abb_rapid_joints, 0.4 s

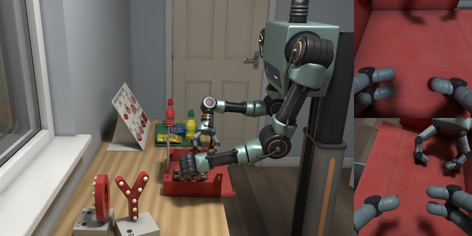R joints -14 6 109 46 -88 -10, 358 -112 838, 9 65 -76, 96 14 24, 33, tips 0 -25 129, 12 25 130, -12 24 130. L joints 8 -8 67 42 -82 -14, 424 -9 763, -6 -76 -64, -99 10 -2, 44, tips 0 32 129, 12 -30 130, -12 -29 129. Torso joints 783. Base. Camera 478 1304 1485, 0 -95 -32, -100 -1 1
T_ROB_R: MoveAbsJ [-13.9,6.0,109.3,46.0,-87.6,-10.3], vmax, fine, tool0;
T_ROB_R: g_MoveTo 32.7;
T_ROB_R: Set_thumb [0.0,-25.4,129.2];
T_ROB_R: Set_index [11.5,24.5,130.5];
T_ROB_R: Set_middle [-11.5,24.4,130.5];
T_ROB_L: MoveAbsJ [8.1,-8.1,66.8,42.5,-81.5,-13.9], vmax, fine, tool0;
T_ROB_L: g_MoveTo 43.9;
T_ROB_L: Set_thumb [0.0,31.5,129.5];
T_ROB_L: Set_index [11.5,-29.9,130.4];
T_ROB_L: Set_middle [-11.5,-29.1,128.8];
Set_torso [782.5];
Set_base [0.0,0.0,0.0];

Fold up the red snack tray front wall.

T_ROB_R: MoveAbsJ [-36.0,0.6,115.8,49.9,-62.3,-28.8], vmax, fine, tool0;
T_ROB_R: g_MoveTo 34.4;
T_ROB_R: Set_thumb [0.0,-26.3,129.4];
T_ROB_R: Set_index [11.5,25.3,130.8];
T_ROB_R: Set_middle [-11.5,25.4,130.8];
T_ROB_L: MoveAbsJ [9.7,-7.7,62.7,42.9,-80.8,-14.3], vmax, fine, tool0;
T_ROB_L: g_MoveTo 55.9;
T_ROB_L: Set_index [11.5,-29.3,131.1];
T_ROB_L: Set_middle [-11.5,-51.9,136.1];
Set_torso [781.6];
